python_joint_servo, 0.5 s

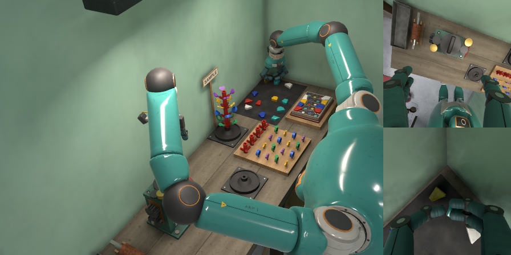R joints -35 117 14 62 -51 49 -64, 404 -750 19, 15 -21 -97, -82 -57 0, 6, tips 0 -12 130, 12 11 130, -12 11 130. L joints 131 49 -62 79 -72 114 -23, 501 79 308, 0 0 -100, 0 -100 0, 126, tips 0 75 145, 12 -74 147, -12 -74 147. Torso joints 399. Base. Camera 78 821 1080, 34 -70 -63, -93 -34 -13
right.servo_j([-0.606, 2.046, 0.242, 1.075, -0.887, 0.856, -1.119])
right.gripper.move(0.006)
right.move_thumb(0.000, -0.012, 0.130)
right.move_index(0.012, 0.011, 0.130)
right.move_middle(-0.012, 0.011, 0.130)
left.servo_j([2.284, 0.849, -1.085, 1.386, -1.249, 1.990, -0.405])
left.gripper.move(0.126)
left.move_thumb(0.000, 0.075, 0.145)
left.move_index(0.012, -0.074, 0.147)
left.move_middle(-0.012, -0.074, 0.147)
torso.move(0.399)
base.move(0.000, 0.000, 0.000)

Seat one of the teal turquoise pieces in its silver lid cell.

right.servo_j([-0.400, 1.832, 0.363, 1.268, -1.343, 1.009, -0.864])
right.move_thumb(0.000, -0.012, 0.129)
right.move_middle(-0.012, 0.011, 0.131)
left.servo_j([2.284, 0.849, -1.085, 1.385, -1.249, 1.990, -0.405])
